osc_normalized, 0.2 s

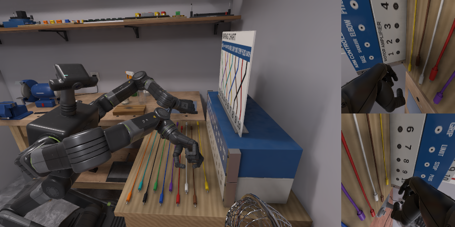R 618 -203 77, 8 -81 -58, 99 14 -6, 12, tips 17 28 107, 18 66 107, 6 43 74, -10 40 66, -22 39 59. L 619 288 76, 8 81 -59, -99 14 5, 12, tips 18 -28 106, 17 -66 108, 6 -43 74, -10 -40 66, -21 -39 60. Base. Camera 612 -694 513, -9 91 -41, 100 8 -4

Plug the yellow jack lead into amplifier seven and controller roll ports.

[0.069, -0.002, -0.057, 0.002, -0.018, 0.083, 0.75, 0.000, 0.000, 0.000, 0.000, 0.000, 0.000, 0.000, 0.000, 0.000, 0.000, 0.000, 0.000, 0.000, 0.000, 0.000, 0.064, -0.009, -0.058, -0.008, -0.009, -0.056, 0.76, 0.000, 0.000, 0.000, 0.000, 0.000, 0.000, 0.000, 0.000, 0.000, 0.000, 0.000, 0.000, 0.000, 0.000, 0.000, 0.000, 0.000, 0.000]
